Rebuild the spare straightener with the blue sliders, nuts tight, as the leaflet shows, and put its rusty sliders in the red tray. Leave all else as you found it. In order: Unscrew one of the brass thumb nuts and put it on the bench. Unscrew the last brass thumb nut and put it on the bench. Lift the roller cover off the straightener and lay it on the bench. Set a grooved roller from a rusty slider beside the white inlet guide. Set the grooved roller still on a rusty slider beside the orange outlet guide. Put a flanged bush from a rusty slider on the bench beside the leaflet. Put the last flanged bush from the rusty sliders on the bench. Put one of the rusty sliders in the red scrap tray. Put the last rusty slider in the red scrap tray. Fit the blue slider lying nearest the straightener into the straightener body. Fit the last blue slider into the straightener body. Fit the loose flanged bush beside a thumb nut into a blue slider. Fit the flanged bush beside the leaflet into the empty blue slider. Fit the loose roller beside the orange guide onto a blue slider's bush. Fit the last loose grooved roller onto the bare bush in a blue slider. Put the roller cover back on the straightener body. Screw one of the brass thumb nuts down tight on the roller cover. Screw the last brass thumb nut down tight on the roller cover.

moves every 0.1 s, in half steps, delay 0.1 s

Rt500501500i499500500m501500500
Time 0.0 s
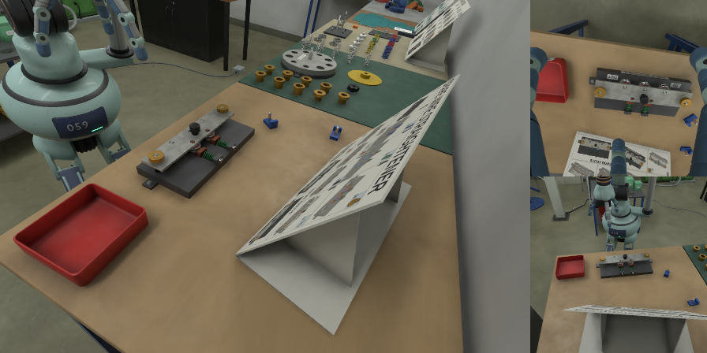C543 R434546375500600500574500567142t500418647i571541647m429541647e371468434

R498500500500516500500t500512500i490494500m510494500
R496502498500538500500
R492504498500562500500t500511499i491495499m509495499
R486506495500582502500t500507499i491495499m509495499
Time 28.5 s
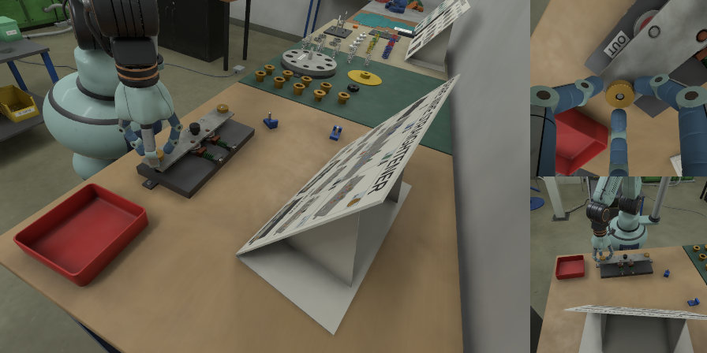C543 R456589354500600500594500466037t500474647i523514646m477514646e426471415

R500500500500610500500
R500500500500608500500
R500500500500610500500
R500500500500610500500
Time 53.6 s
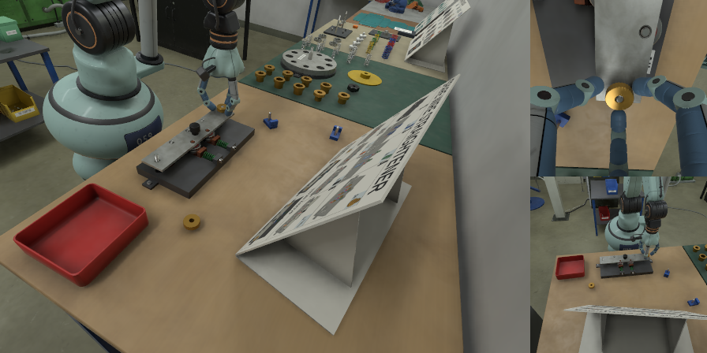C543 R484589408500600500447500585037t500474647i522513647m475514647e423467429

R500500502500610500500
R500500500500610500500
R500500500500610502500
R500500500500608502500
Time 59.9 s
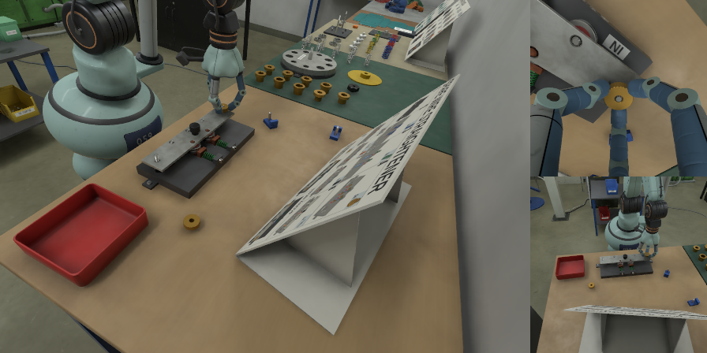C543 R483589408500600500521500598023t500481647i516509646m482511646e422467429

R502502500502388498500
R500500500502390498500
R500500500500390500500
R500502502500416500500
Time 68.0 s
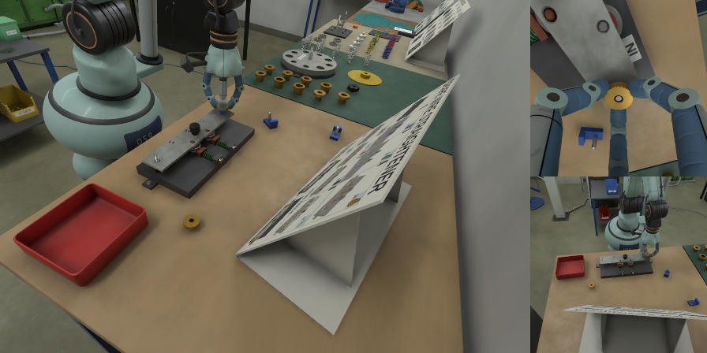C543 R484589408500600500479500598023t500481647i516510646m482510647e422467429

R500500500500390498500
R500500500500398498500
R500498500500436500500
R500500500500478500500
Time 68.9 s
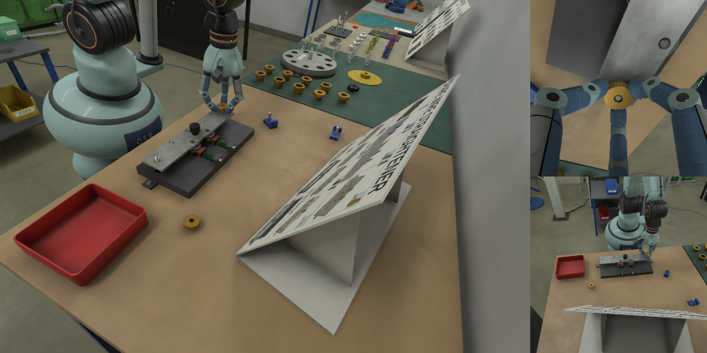C543 R484589408500600500415500552024t500480647i517510646m482510647e422467429

Rt500497500i503502500m498502500
R500500500500510500500t500496499i504503499m496502499
R500500500500548500500t500494499i506503500m495503499
R500500500500588502500t500496499i504502500m497502499
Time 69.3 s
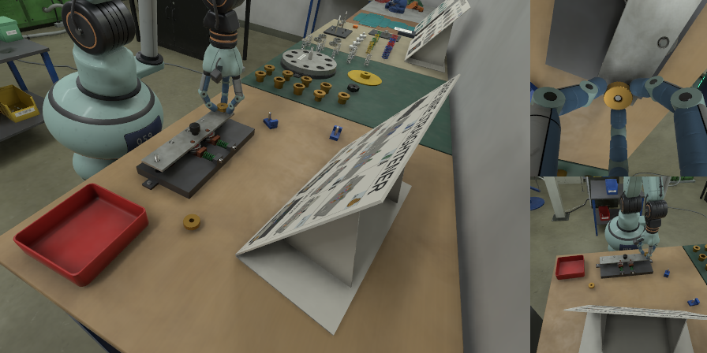C543 R484589408500600500417500555030t500477647i519512646m480511647e422467429

R500500500500606502500m499501500
R500500500498610500500
R500500500498610500500
R500500500500610500500
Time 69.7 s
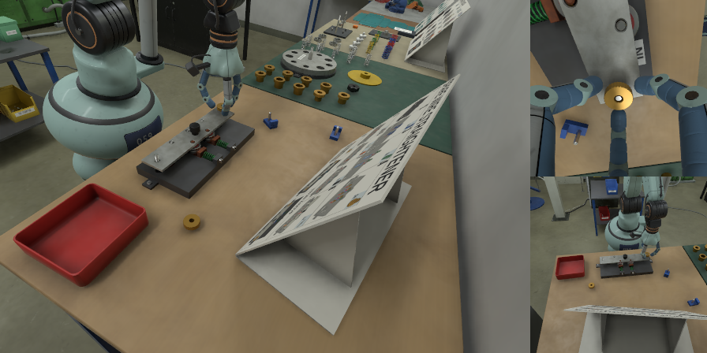C543 R483589408500600500476500597037t500473646i523514646m477513646e422467429

R500500500500608500500
R500500500500608502500
R500500500500610502500
R500500500500610500500
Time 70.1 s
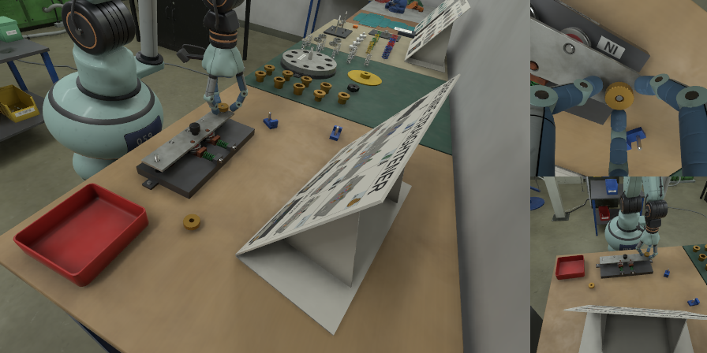C543 R483589408500600500556500583037t500473646i523514646m477513647e422467429

R500500500500610500500
R500500500500608500500
R502500500498610500500
R500500500498610500500
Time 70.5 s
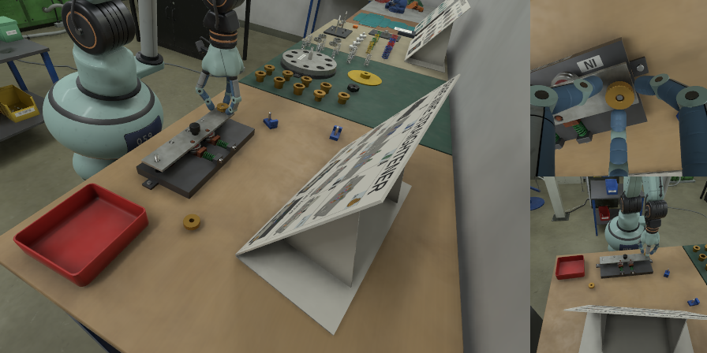C543 R483589408500600501599500515037t500473646i523514646m477513647e422467429

R500500500500610500500
R500500500500610500500
R500500500500610500500
R500500500500608500500
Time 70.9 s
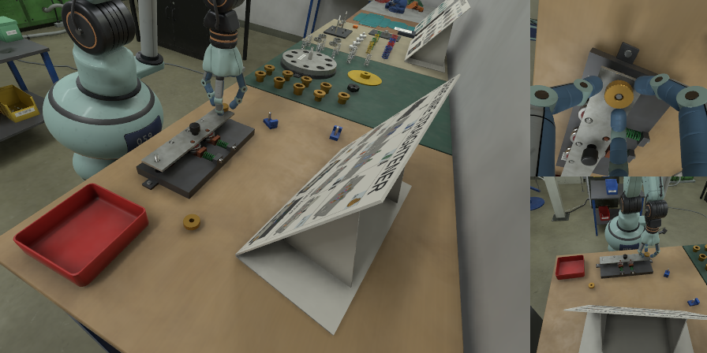C543 R484589408500600500577500436037t500473646i523514646m477513647e422467429

R500500500500608500500
R500500500500610500500
R500500500500610500500
R500500500500610502500
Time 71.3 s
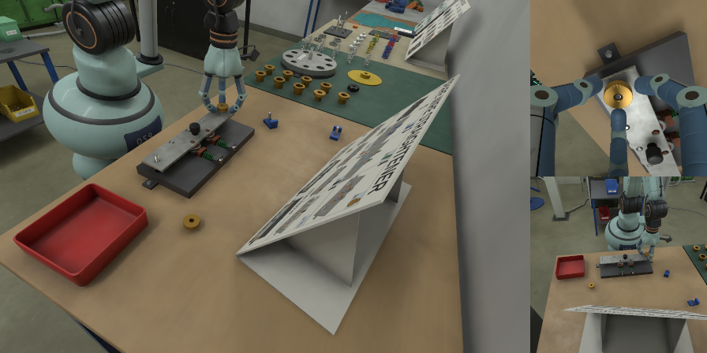C543 R484589408500600500505500400037t500473646i523514646m477513647e422467429

R500500500500610502500
R500500500498610500500
R500500500498608500500
R500500500500608500500
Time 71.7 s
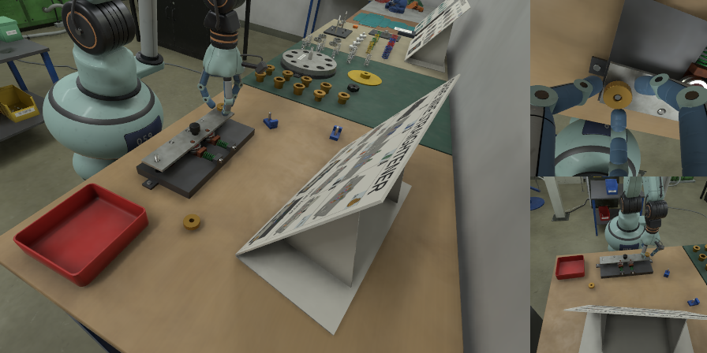C543 R484589408500600500429500430037t500473646i523514646m477513647e422467429

R500500500500610500500
R500500500498602500500
R500500500498564502500
R500500502500522500500
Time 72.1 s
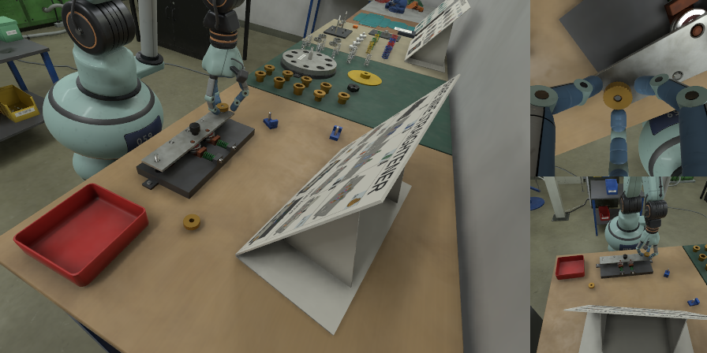C543 R484589408500600500400500503037t500473646i523514646m477513647e422467429

hold
hold
Rt500504500i497498500m504498500
hold
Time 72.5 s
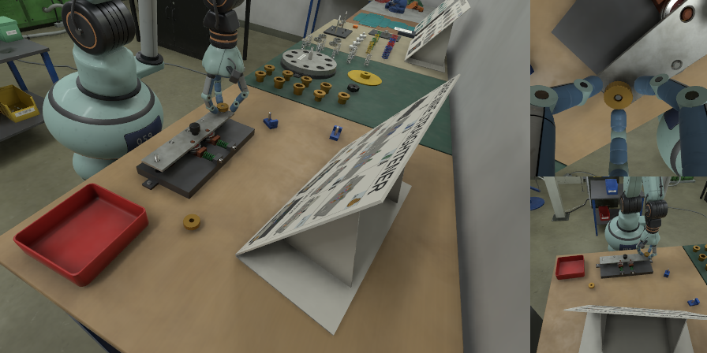C543 R484589408500600500401500513037t500473646i523514646m477513647e422467429

Rt500504500i497498500m504498500
Rt500504500i497498500m504497500
Rt500504500i497498500m504497500
Rt500502500i497498500m501500500
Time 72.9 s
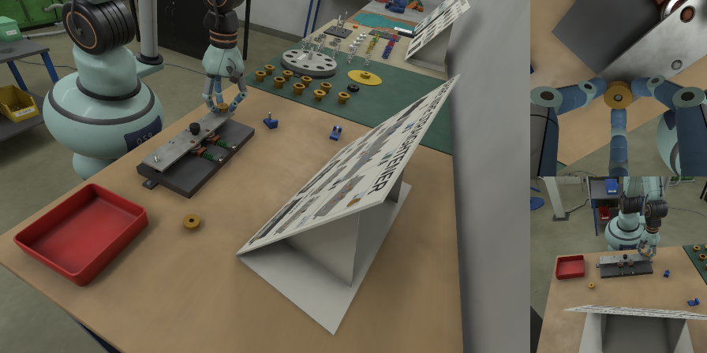C543 R484589408500600500401500513029t500478646i520512646m481511647e422467429

Rt500499500i496498501
Rt500505498i494497498m507496497
Rt500510496i490494495m513492494
Rt500512495i489493493m514491493
R500500500500492500500i489494494
R500500498500454502500t500510496
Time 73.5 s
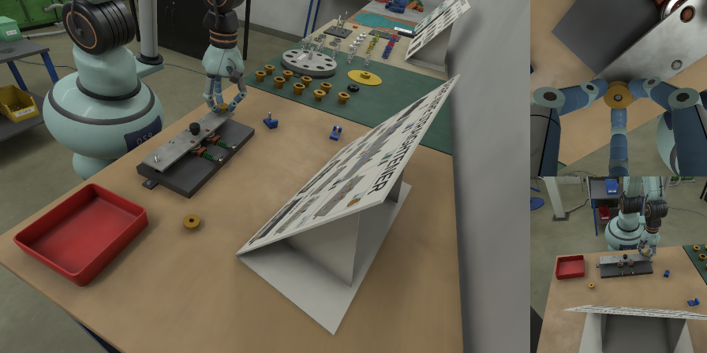C543 R484589408500600500401500513024t500479646i518510646m483510647e422467429

R500500498500414502500
R500500500500394500500i489493494m515493493
R500500500502390498500t500512495i488491493m516492492
R500500500502390500500t500513494i486490492m518491490
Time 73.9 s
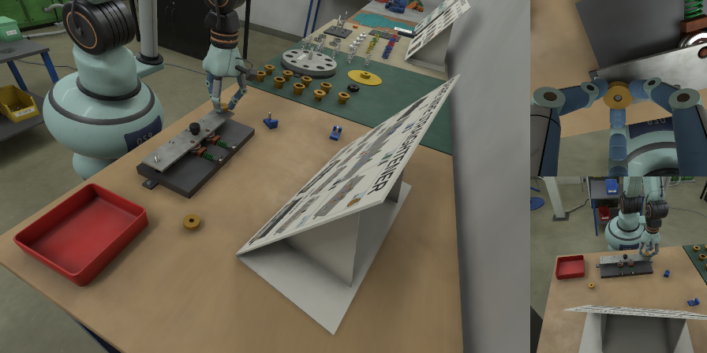C543 R484589408499600500409499459024t500480646i517511646m482509647e423467429

R500500500500390500500t500514494i485490491m519490490
R500500500500390500500
R498498500502390500500m518490490
R498498498502390500500
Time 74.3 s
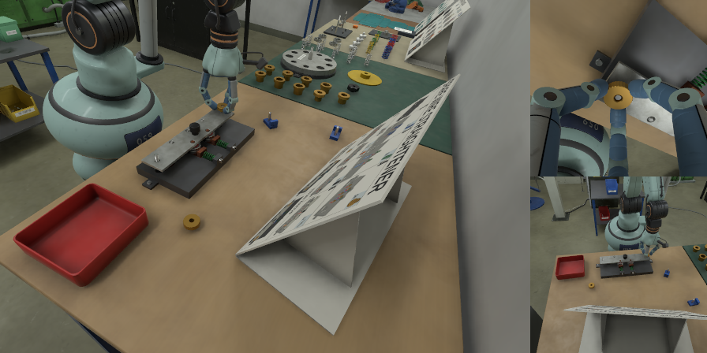C543 R484589408500600500469500405023t500480646i517510646m483509646e423467429

R498500498502390500500
R498500500500390500500
R498498500500390500500
R498498500502390500500
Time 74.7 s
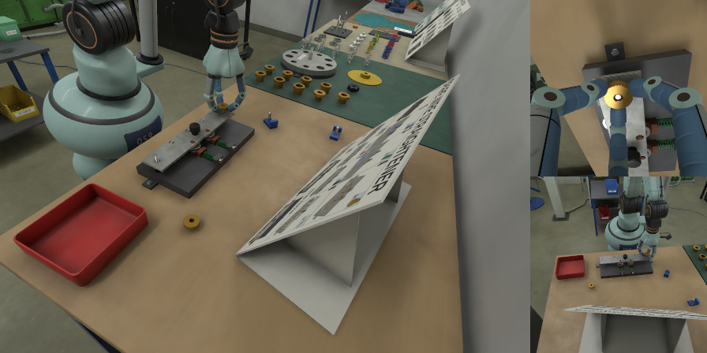C543 R484589408499600500550500414023t500480646i517510646m483509646e423467429

R498500498502390500500
R498500498502390500500
R498498498500390500500
R498498498500390500500
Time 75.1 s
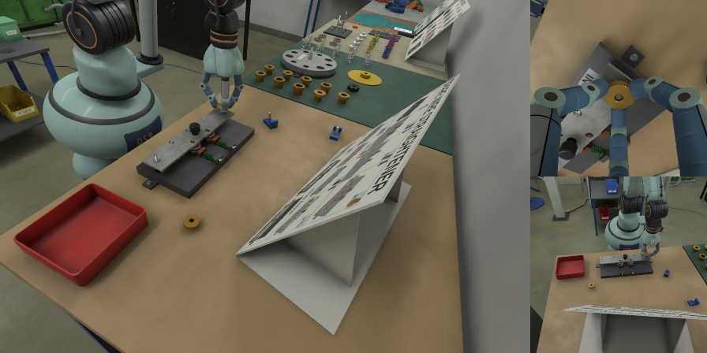C543 R484589408499600500598501480023t500480646i518510646m484510646e423467429

R498500498502390500500
R500500498502390500500
R500498498500390500500
R498498498500388498500
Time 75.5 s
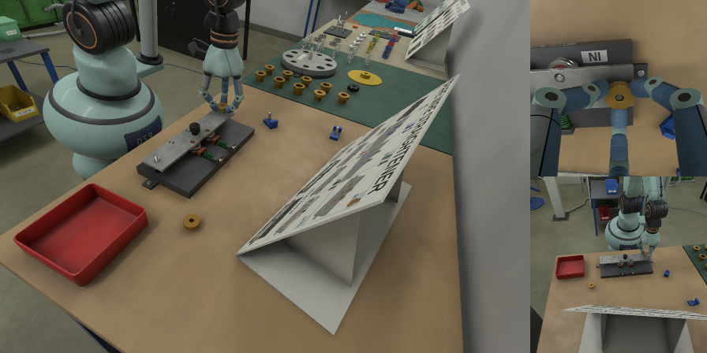C543 R484589408499600500581500558023t500481646i518511646m484510646e423467429

R498500498502390500500i484488491m517489491
R498500498500390500500
R498498498500390500500
R498498498500390500500
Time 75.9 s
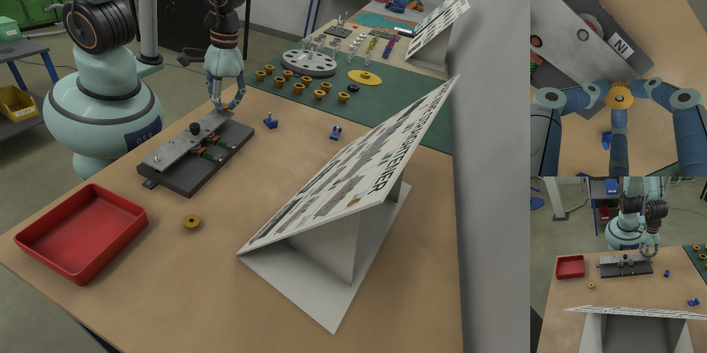C543 R484589408500600500510500599023t500481646i517511646m483511647e422467429

R500500498502390500500
R500500498502390500500
R498498498500398500500
R498498498500436500500
